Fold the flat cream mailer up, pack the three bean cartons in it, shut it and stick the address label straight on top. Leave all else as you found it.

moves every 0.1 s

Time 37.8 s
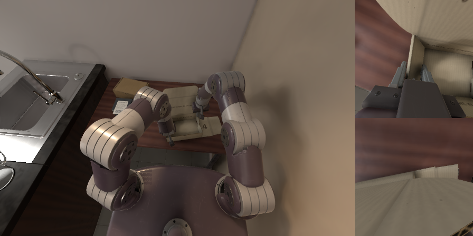C557 R536691382499600510599499514000e543579335 L486699362493587548599500514039e483582319 E503557

L493516502501500500492
L493506503504500500490
L493502504506500501500
L493500504507500501475
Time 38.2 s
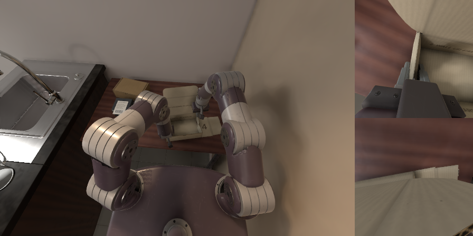C557 R536691381499600509599500514000e542579334 L483703363492584553599500514018e482587319 E503557

L493500503507500501500
L496500504506500501500
L496501503505500501500
hold
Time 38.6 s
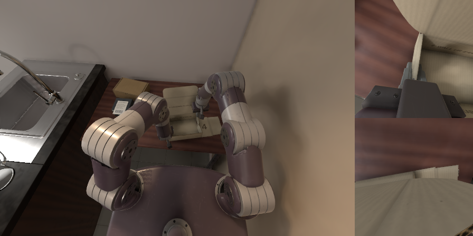C557 R536691381499600509599500514000e542579334 L482703363492582556599500514013e481588319 E503557

hold
hold
hold
hold
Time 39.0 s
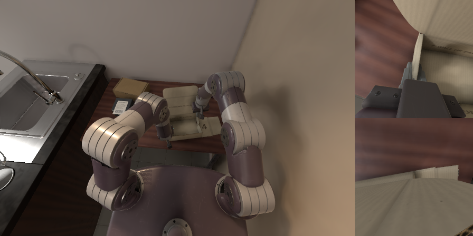C557 R536691381499600509599500514000e542579334 L482703363492582556599500514012e482588319 E503557

hold
hold
hold
hold
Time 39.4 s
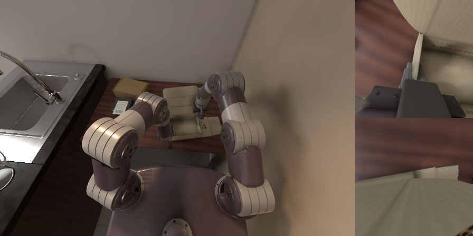C557 R536691381499600509599500514000e542579334 L482703363492582556599500514012e482588319 E503557

L498502502503500501500
L498505503502500503500
L498508503502500506500
L497510503501500510500
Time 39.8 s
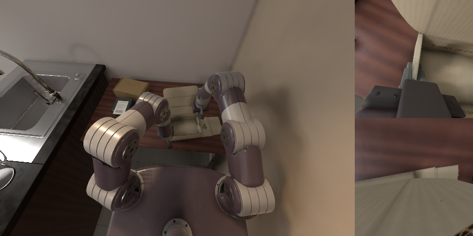C557 R536691382499600510599500514000e543580335 L482703364490582556599503513013e483589320 E503557

L496512502501500514500
L495513502500499518500
L494513502500499520500
L494512502500498521500
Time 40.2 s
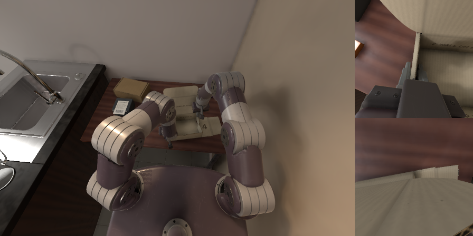C557 R536691382499599510599499514000e543580336 L482703364479581555598518511020e488589321 E503557

L493511502500498521500
L493511502501498519500
L493512502501497519500
L493511502501497519500
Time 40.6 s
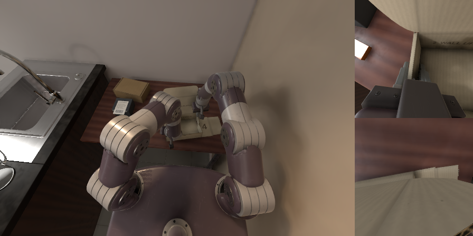C557 R536691382499599510599499514000e543580335 L481703364468579553594531510029e493591322 E503557

L493511502502498517500
L493511502502498514500
hold
hold
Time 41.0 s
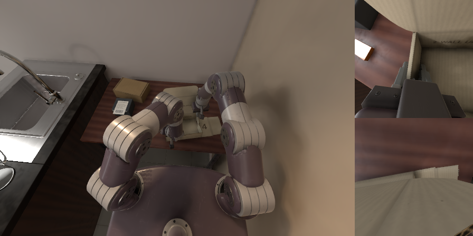C557 R536691382499600510599500514000e543580335 L481703363465577553593535510031e494591322 E503557

L494511502502498511513
hold
hold
L496509503504498508500
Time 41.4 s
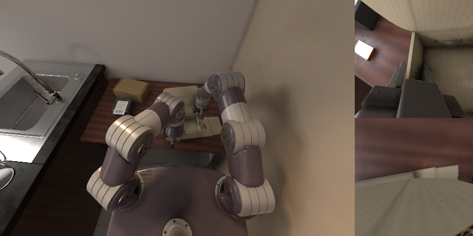C557 R536691382499600510599500514000e542580335 L480704363461576551591540510045e495592322 E503557

L497507504505498500495
L498503507505498487500
L499500508506499478484
L501499505506500475500
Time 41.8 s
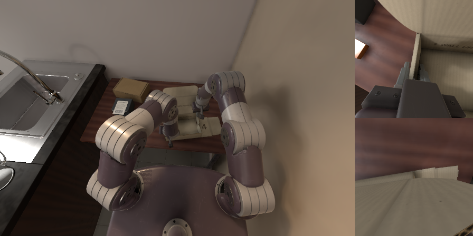C557 R536691382499600510599500514000e542579335 L481703364478581554598518513024e489589322 E503557

L503500504505500479490
L501500501503500488488
L501502501503501493500
L500505501502500495500
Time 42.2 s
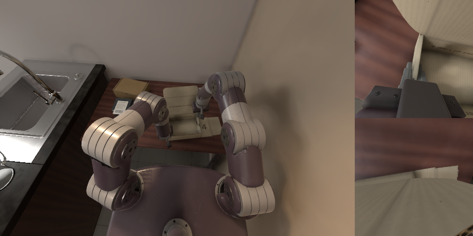C557 R536691381499600509599500514000e542579335 L482703364493582557599499513014e481588319 E503557

L499509501501500496500
L499511501501500496500
L499513500501500496500
L499515500501500496500
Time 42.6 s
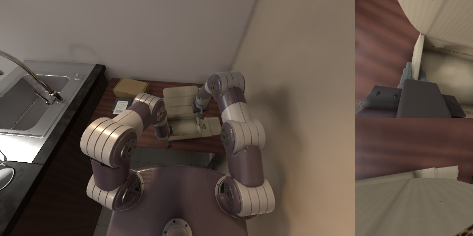C557 R536691382499600510599500514000e542580335 L482704365496582558599494514015e479589320 E503557

L499515500
L498515501501501498500
L498515501
L498515501
hold
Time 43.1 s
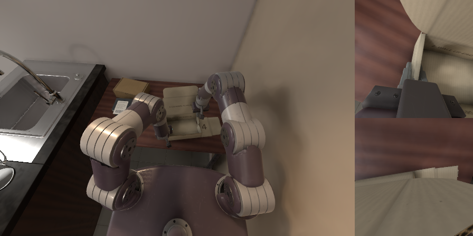C557 R536691382499600510599500514000e542580335 L482704365497582556599493515015e479589320 E503557

hold
L497509502502501503500
L496503502502501507500
L496499502502500508500
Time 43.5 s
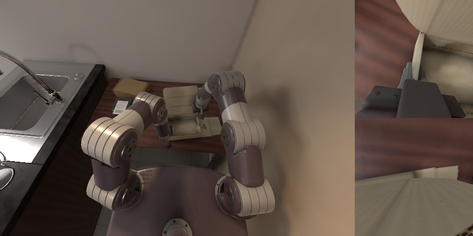C557 R536691381499600509599500514000e542579334 L482704364493583555599499513014e480589319 E503557

L496497502502499509500
L497498502502499508500
L498500502502499506500
L498504501
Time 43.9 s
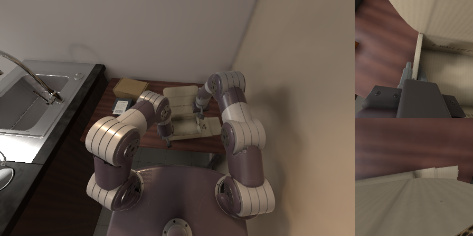C557 R536691381499600509599500514000e543579334 L481703364487582555599507512015e483588320 E503557

L498507501
L498509501
L498512501
L499514501
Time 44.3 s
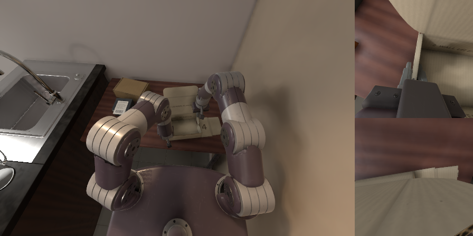C557 R536691382499600510599500514000e543580335 L481704365487582556599507512016e483589321 E503557

L499516501
L498516501
L498516502
hold
hold
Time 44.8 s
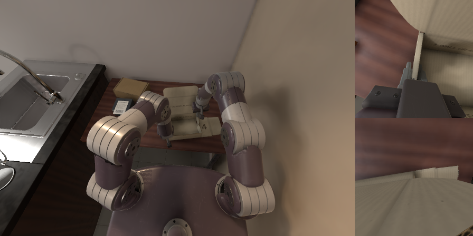C556 R536691382499600510599500514000e543580336 L481704365488583555599506512015e483589322 E503557

L498515502503499504490
L497515502503499506500
L495514502502499508500
L493514502502499513500
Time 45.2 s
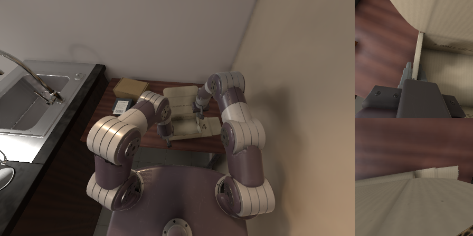C556 R536691382499599510599500514000e543580336 L481704365486583554599508512015e483589322 E503557

L492514502501499517500
L492513501501498519492
L491513501501498522491
L490513501501497523490
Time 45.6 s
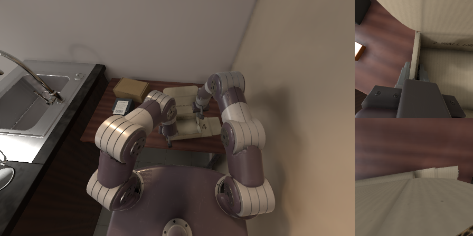C557 R536691382499600510599500514000e543580335 L480704365475581553597524509024e488590323 E503557

L489513501501497523490
L490513501502497521490
L490513501502497519490
L490512501502497519490
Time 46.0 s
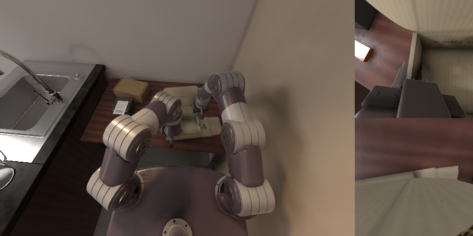C557 R536691382499600510599500514000e542580335 L480704365465578552593536509033e493592323 E503557

L489512501502497518490
L490512501502497515490
L490512501502498513490
L490512501502498512490
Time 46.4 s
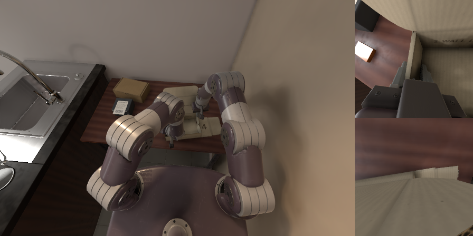C557 R536691382499600510599500514000e542580335 L479704365461576552591540509036e495593324 E503557

L490512501502498512490
hold
hold
R501509497 L491512501502498511510
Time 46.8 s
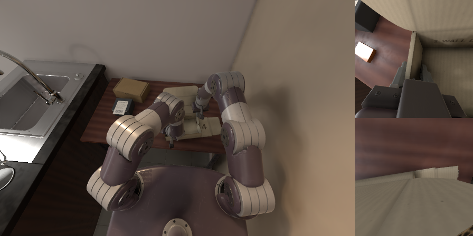C557 R536691382499600510599500514000e542580335 L479704364459576552590542510044e495593324 E503557

R501505497 L491512501502498509507
R501502498 L496513502502499497500
R501499499 L499513502502499485493
R500495500 L501513501499499477500
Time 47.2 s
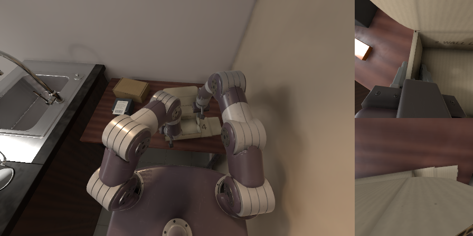C557 R536690381499600509599500514000e542579334 L479705364470581550595528512036e491591323 E503557

R499493500 L502512500497500475477
R499494501 L501507498498501479500
R502494499499501500500 L498503497499502485500
R513498480500506500500 L486501499499503493500
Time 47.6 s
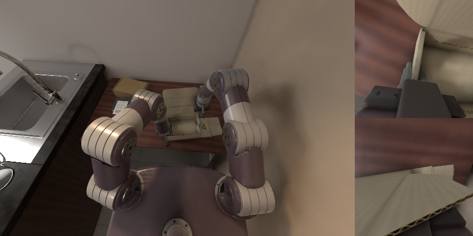C557 R538687378499600508599500512000e543576332 L480705362495588547599500511014e479587319 E503557

R524504461501511500500 L473500501500505498500
R530513460500511500500 L468500501501506500497
R534523470497508499500 L467500502501506500500
R534532482494504499500 L468500503500505500500
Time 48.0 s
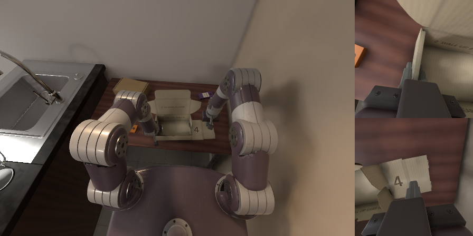C557 R552695364500600506600500498000e551574331 L466705364500588547600499502014e466587320 E503557

R531535491493501500500 L470500504500504501500
R520528495 L479500503501503501500
R509520497498500500500 L489500501501502500500
R502516498 L495500499
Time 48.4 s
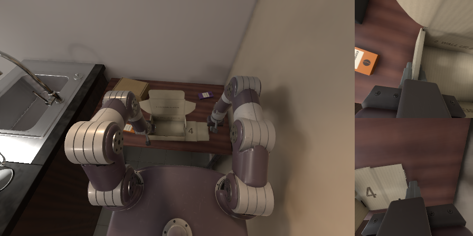C557 R559706362500600499600500497000e557584334 L458705364502588547600500497014e457587320 E503557

R500513499 L498501499
R500507500 L500506500
L500510500
R499501500 L500510499
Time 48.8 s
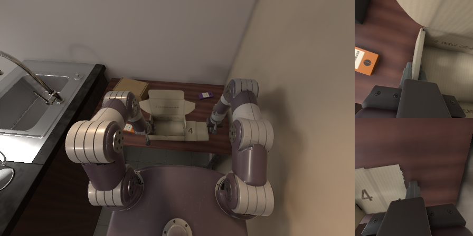C557 R559709363500600500600500498000e557588336 L458706366501588548600500497014e457588322 E503557

R499501501 L500510499
hold
hold
R495501498500498499500
R491500496501497498500
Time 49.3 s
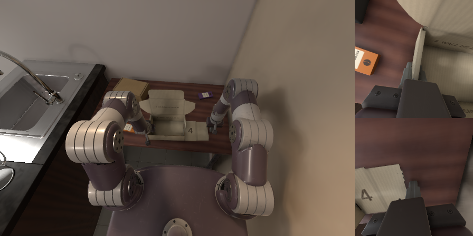C557 R558709362501600500600499499000e556588336 L457706365501588547600500497014e457588322 E503557

R489500496500498498500
R489501499
R493501501
R496500500501500500500
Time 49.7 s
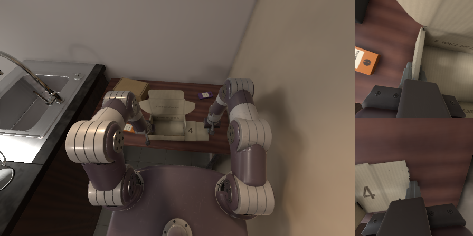C557 R555709361503600500600497501000e553587336 L457706365501588547600500497014e457588322 E503557

R496496500503500501500
R495492500505500501500
R495492501509499501500
R494493501511499501500
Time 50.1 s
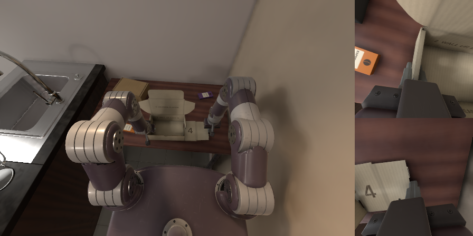C557 R555707362503600508600497500000e553584335 L457706365501588547600500497014e456588322 E503557

R494494501512499501500
R493494501512498501500
R492494499513499501500
R492494499515500502500
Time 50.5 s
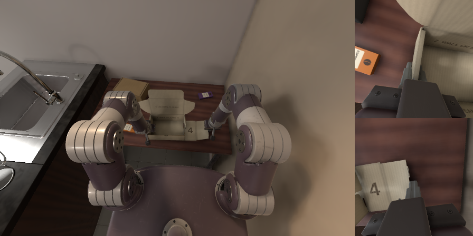C557 R554704362500596527600499501000e553583325 L457706366501588547600500498014e456588322 E503557

R491493499516500503500
R492491501516501506500
R490490501511501514500
R486488501507500522500
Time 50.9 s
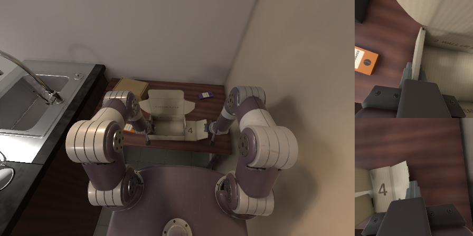C557 R552700362492588547599510499000e556582322 L457706366501589546600500497014e457588322 E503557

R481489500503501524500
R477491500500502521500
R474495500499501512500
R474495501500500505516
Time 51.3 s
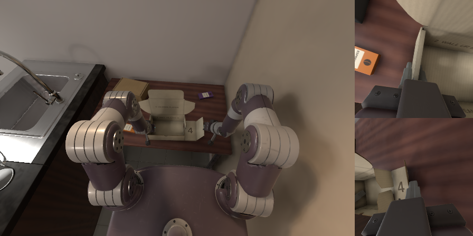C557 R543696362470581550593537497000e559581323 L457706365501589546600500497014e457588322 E503557

R480489501500499503500
R486484501500499505530
R488483501500500507500
R486486501500500509524
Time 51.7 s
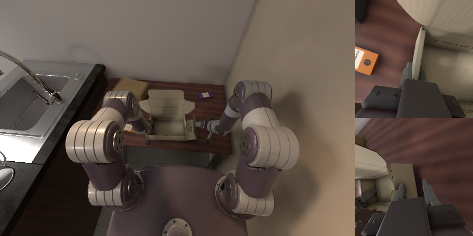C557 R537690362464579549590543497044e557577322 L457706365501589546600500497014e457588322 E503557

R482491502501500509500
R477495502501500509506
R470498502500500508500
R464500502500500507488
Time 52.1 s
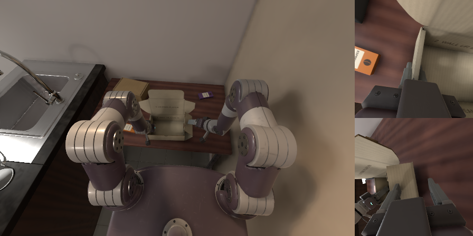C557 R526687363454574550584554497074e553577323 L457706365501589546600500497014e457588322 E503557

R457502502
R457504502500499498500
R472507502500499486500
R490510502500500476495
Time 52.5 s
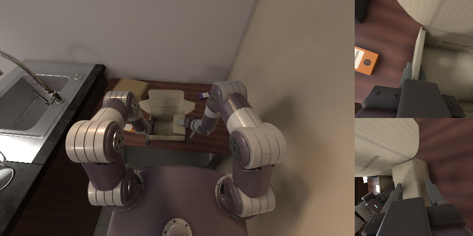C557 R511689363459576550587549497062e538578322 L458706365501589546600500497014e457588322 E503557

R498509501499500477500
R499508500498500480500
R499508500499500482500
R500509500499500482500
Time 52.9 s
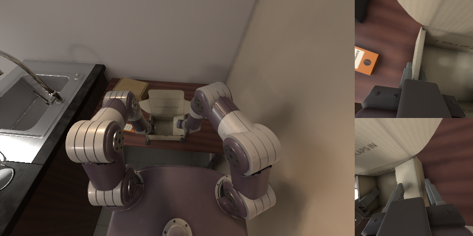C557 R509693364484585550598520497057e527577318 L458706365501589546600500497014e457588322 E503557

R502511500498500482489
R504512499499500486500
R506513499499501492492
R507518500500501496494
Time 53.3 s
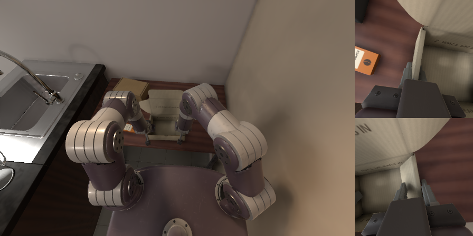C557 R510697363501588548600501497038e519580320 L458706365501589546600500497014e457588322 E503557

R506522500500500499492
R506515502502500500492
R506506504504500500484
R507503505506500498500
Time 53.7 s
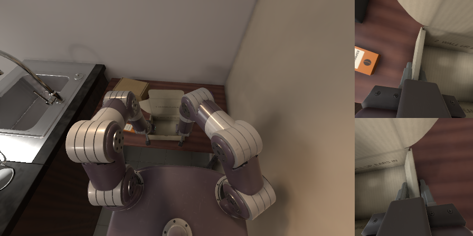C557 R512703364501586551600500497029e519587321 L458706366501589546600500497014e457588322 E503557

R509501506508501496490
R508501506507501494490
R507502505504501494490
R506502504502501494500
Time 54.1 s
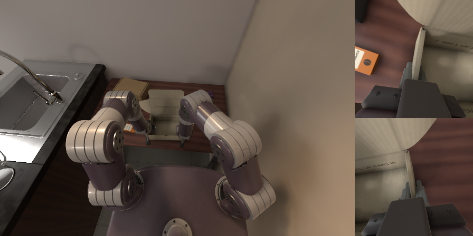C557 R514703365504582558600496498015e518588321 L458706366501589546600500498014e457588322 E503557

R504503503501501494500
R504506503501501497500
R503509503501501500500
R503512503501502500500
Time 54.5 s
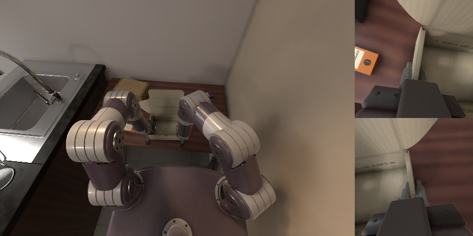C557 R514703365506581558600494498016e517589321 L458706366501589546600500498014e457589323 E503557

R503514503501502500500
R503515503
R503515503501501499500
R503515503
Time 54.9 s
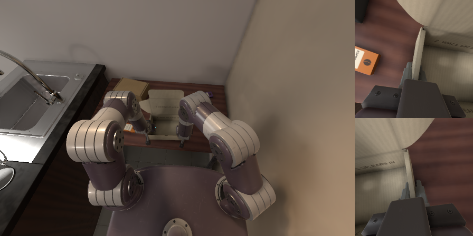C556 R514704366505582558600496497015e518590322 L458706366501589546600500498014e457589323 E503557

R504515503
hold
hold
hold
